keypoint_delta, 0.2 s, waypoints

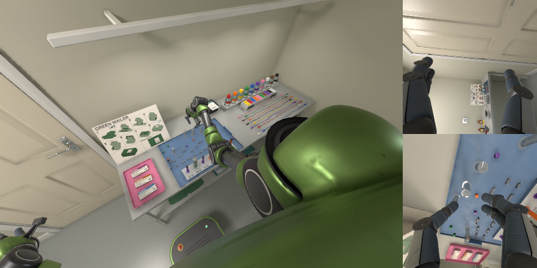R -62 747 685, 1 100 -1, 85 -2 -53, 42, tips 0 -30 146, 12 29 147, -12 29 146. L -641 511 23, -92 0 39, 0 100 0, 126, tips 0 75 145, 12 -74 147, -12 -74 147. Base. Head -33 52. Camera 899, 0 79 62, 100 0 0

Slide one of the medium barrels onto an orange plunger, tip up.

R492526505501498500493501506t500500500i500500500m500500500 L500500500501500500501500499 B500500500
